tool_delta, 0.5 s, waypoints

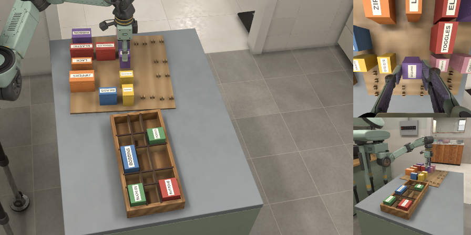R -102 1151 1275, 0 100 0, -13 0 99, 43. Base. Camera 2136, 6 76 64, 100 -8 0

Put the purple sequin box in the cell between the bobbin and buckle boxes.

R500390453500500536492 B500500500
